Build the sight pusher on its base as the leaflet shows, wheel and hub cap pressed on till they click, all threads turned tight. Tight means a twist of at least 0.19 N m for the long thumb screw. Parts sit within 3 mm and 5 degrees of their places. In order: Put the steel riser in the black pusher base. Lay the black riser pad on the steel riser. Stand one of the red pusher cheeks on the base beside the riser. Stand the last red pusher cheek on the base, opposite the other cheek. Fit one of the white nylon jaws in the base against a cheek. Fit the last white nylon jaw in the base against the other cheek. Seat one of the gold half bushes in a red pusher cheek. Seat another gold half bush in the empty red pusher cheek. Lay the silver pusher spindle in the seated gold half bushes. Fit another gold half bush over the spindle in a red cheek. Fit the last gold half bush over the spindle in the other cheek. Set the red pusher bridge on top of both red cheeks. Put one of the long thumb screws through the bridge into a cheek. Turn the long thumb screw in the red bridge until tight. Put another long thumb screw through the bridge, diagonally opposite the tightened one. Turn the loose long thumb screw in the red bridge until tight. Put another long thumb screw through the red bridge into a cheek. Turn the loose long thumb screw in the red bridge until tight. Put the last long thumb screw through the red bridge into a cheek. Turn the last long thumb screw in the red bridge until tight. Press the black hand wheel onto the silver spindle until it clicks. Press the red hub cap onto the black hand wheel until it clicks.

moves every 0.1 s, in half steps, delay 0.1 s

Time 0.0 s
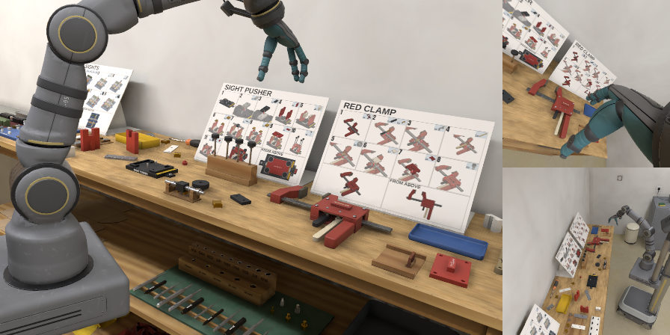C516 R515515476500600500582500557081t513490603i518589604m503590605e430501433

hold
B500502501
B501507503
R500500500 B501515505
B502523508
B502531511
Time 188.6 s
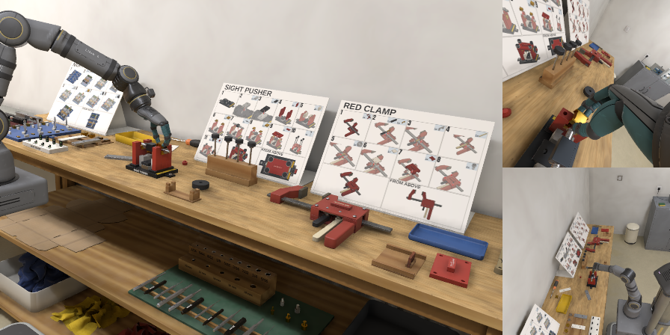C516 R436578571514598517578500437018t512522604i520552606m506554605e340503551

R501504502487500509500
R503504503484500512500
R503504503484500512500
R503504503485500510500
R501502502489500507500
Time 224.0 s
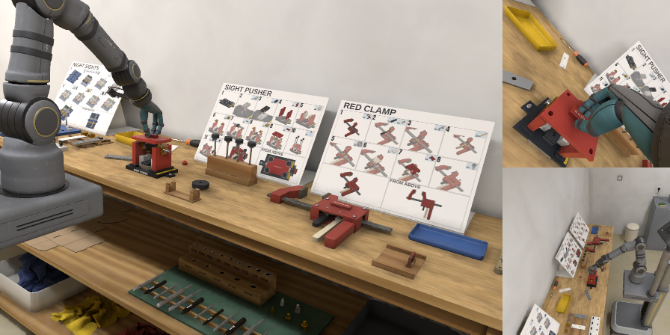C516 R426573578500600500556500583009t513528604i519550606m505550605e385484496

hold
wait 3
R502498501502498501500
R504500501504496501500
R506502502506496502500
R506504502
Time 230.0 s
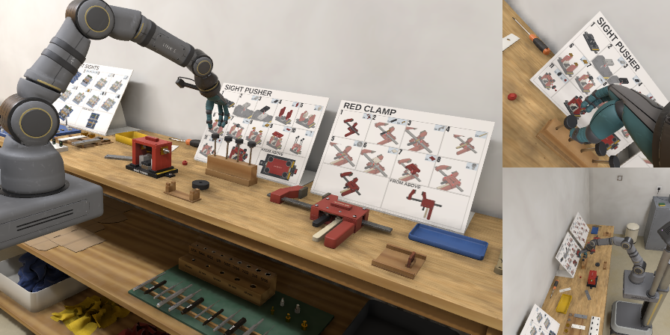C516 R475563581500600500555500583041t512513604i520567606m505566606e407493508

R500526500
R500530500
R500528500
R500522500
R500514500
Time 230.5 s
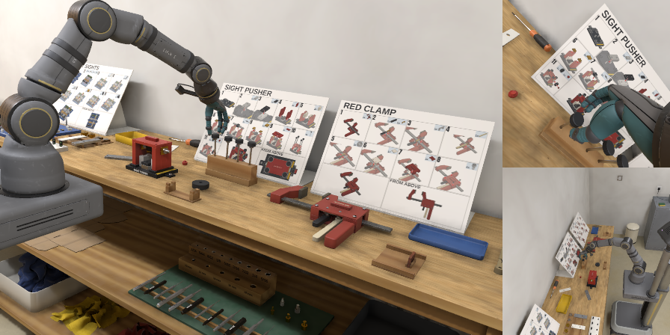C516 R475569581500600500556500583041t512513604i520567606m505566606e408494509

hold
hold
R500500500
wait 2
Rt500506500i500495500m500495500
hold
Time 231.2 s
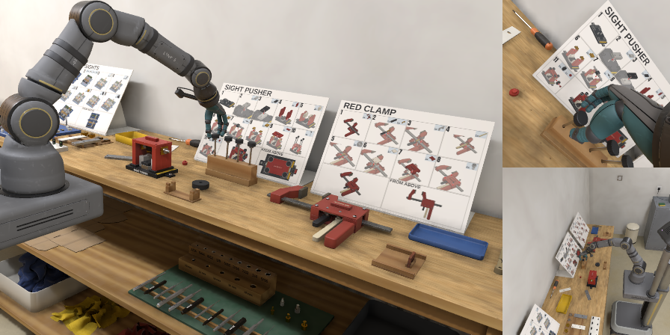C516 R475571581500600500556500583041t512513604i520567606m505566606e408494510

Ri500494500m500495500
Rt500505500i500494500m500494500
Ri500494500m500494500
Rt500504500i500493500m500494500
Rt500504500i500493500m500494500
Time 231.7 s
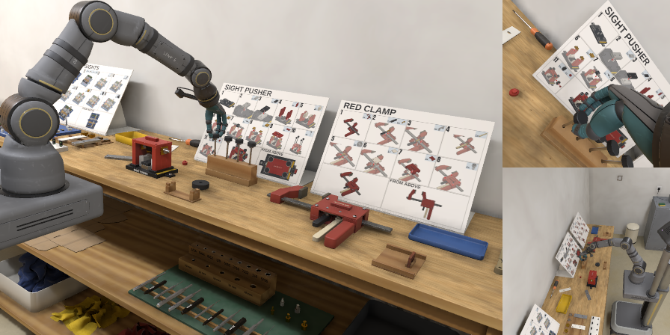C516 R475571581500600500556500583023t512521605i520556606m505556606e408494510

Rt500504500i500493500m500494500
Rt501500500i500493500m500499500
Rt501505499i500497499m500498499
Rt501512497i499496498m500496498
Rt501515496i499496497m500495497
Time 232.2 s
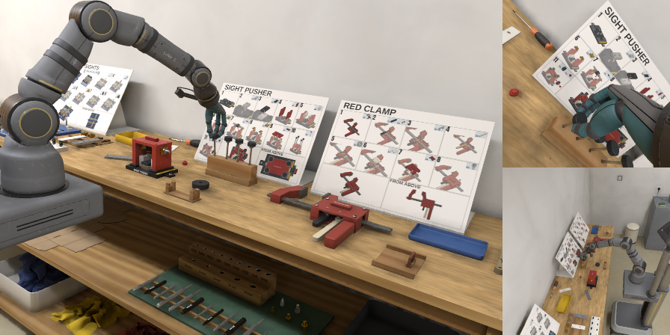C516 R475570581500600500556500583019t513521605i520551606m505553606e408494510

R502494501t501511497i499496498m500496498
R502484501
R500466500m499495498
R498446499500498500500i499495498
R492434498500492500500
